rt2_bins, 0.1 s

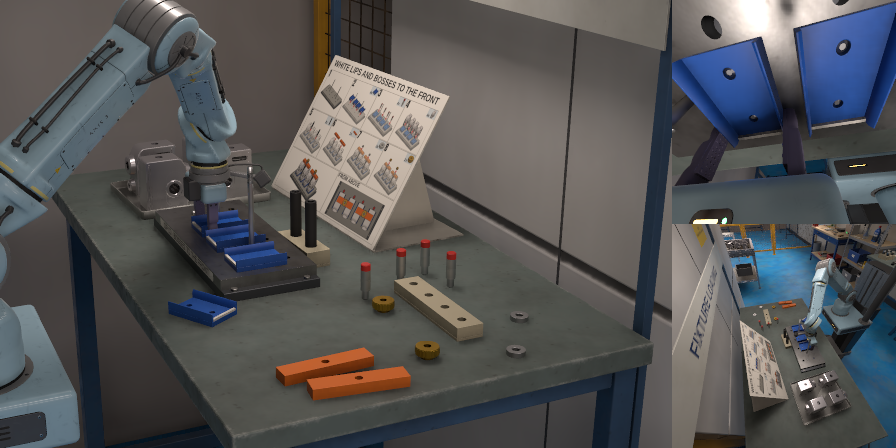R 506 297 49, 0 -1 -100, 1 -100 1, 58. Base. Camera -53 -1456 707, 39 86 -33, 91 -41 0

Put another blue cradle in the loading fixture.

0 128 128 128 127 128 128 12 128 128 128
